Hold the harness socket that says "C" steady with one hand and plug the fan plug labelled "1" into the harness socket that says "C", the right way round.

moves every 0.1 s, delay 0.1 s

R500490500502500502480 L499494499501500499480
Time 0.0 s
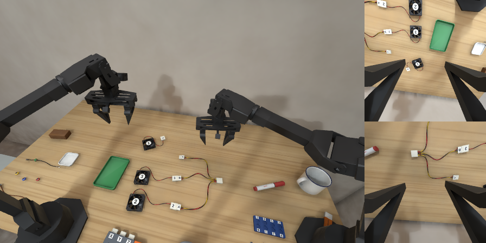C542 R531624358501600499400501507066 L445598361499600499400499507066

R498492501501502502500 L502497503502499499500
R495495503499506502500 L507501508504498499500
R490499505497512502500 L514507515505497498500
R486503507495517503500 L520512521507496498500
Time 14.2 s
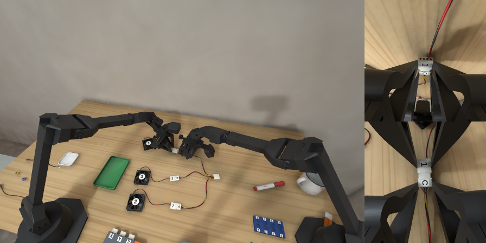C542 R496664379449585515529500596022 L489663381546587483532501595023

R484459498505499509500 L528486485500503493500
R482457497505499510500 L531485482499503493500
R479455496506499511500 L535484478499503492500
R478453495506499511500 L537483476499504492500
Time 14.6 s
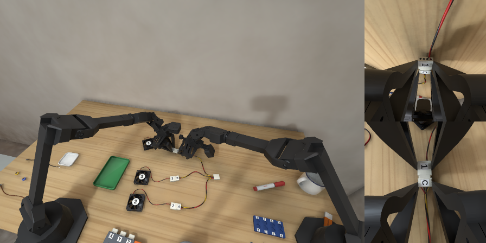C542 R496664379448584515529500596022 L490664381547586483532501595023

R477452494506499511500 L539481474
R477451493 L539481473499504492500
R478453493 L537481474
R482466494504499506500 L527484481500503495500
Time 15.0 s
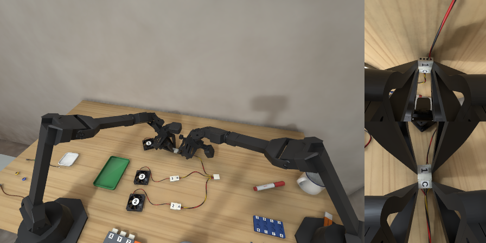C542 R496664379447583516529500596022 L491663380548586483532501595023

R486478494502499503500 L520487486500503497500
R490485496501499501500 L513489492501502499500
R495488499501499499500 L505491499502501501500
R498492502501499499500 L499494505503500502500
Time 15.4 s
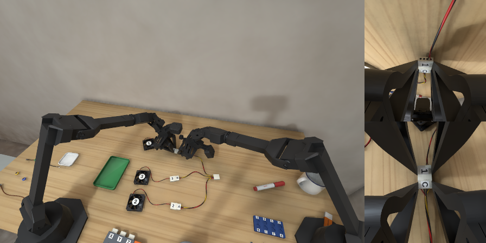C542 R496664378448584516530501595022 L491664380548586482532502595023

R501495504501500499500 L493496510503500502500
R502495505501500499500 L492496511
hold
hold
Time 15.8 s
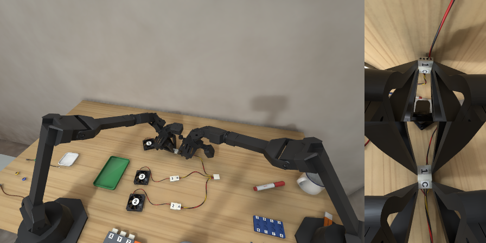C542 R496664378449585515530501595022 L491664380546587483532501595023

R502497504 L494499509502499500500
R501499503501500500500 L496502507
R499501502501500501500 L499504505501499500500
R497502501 L501506503501499499500
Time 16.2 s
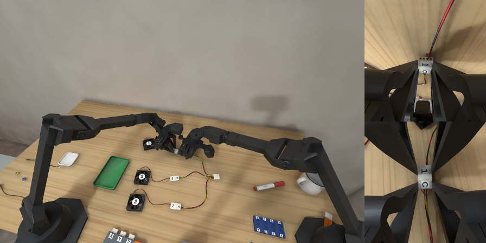C542 R496665378450585515530501595022 L491664380546587483532501595023

R497502500 L501505502
L501503501
R497497499
hold
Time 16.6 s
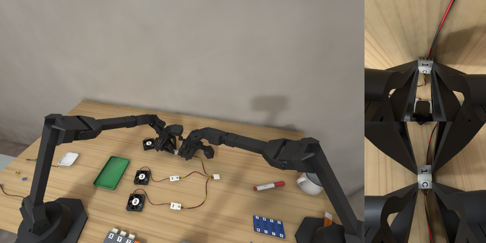C542 R496667379450585515530500596022 L491666380546587484532501595023

hold
R497495499500500502518 L501499501500500499517
hold
hold
L501499502
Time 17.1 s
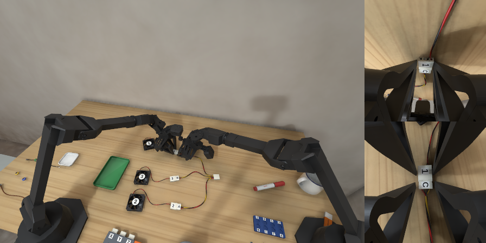C542 R496667378449585515530501595036 L491666380547587483532501595032

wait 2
R500484501502500501500 L501488505502499499500
R504462503503500501500 L500468509504499498500
R510442503503500500500 L495449513506499499500
R517423501503501498500 L487432516507499501500
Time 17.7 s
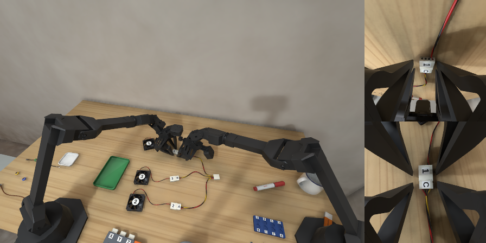C542 R496667378450585515529501596040 L491666380546587482532502595040

R522409500503501497500 L480418518509499504500
R527407497502501493500 L473415517510499508500
R528415496501500491500 L471422515510499509500
R526426496501500492500 L473433512509500509500
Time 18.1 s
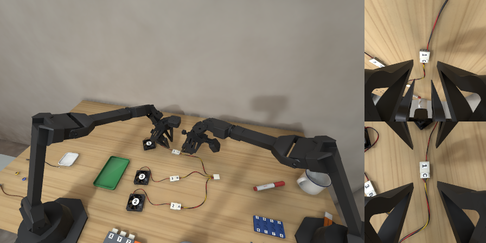C542 R503654377457590513530501595040 L485653383539591485531502595040

R519439498502500495500 L480447509508500506500
R511452500 L488460507
R504460502504501502500
hold
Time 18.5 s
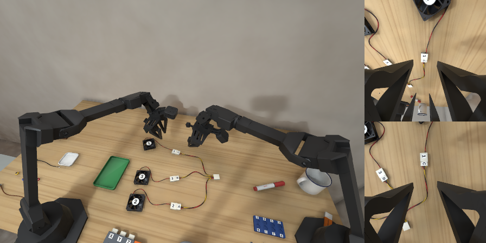C542 R510643375468594509530500596040 L478642385529595489531501595040

R499466503
hold
hold
hold
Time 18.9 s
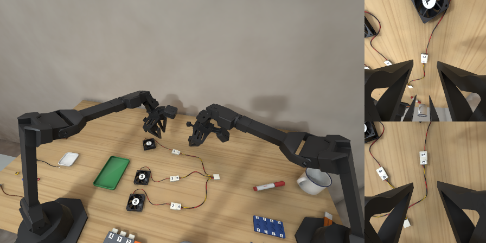C542 R511642375469595509530500595040 L478641385528595489531501595040

hold
hold
hold
hold
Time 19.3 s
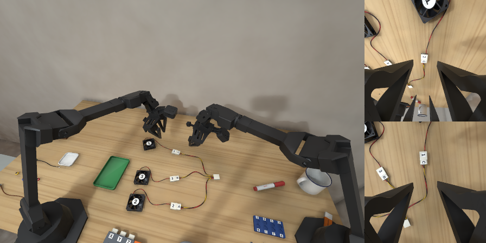C542 R511642375469595509530500595040 L478641385528595489531501595040

hold
hold
hold
hold
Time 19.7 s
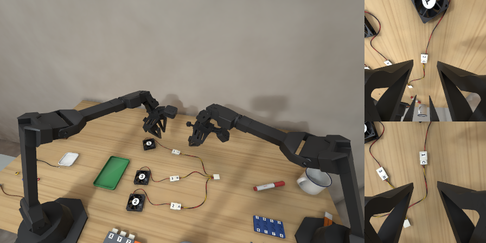C542 R511642375469595509530500595040 L478641385528595489531501595040

done
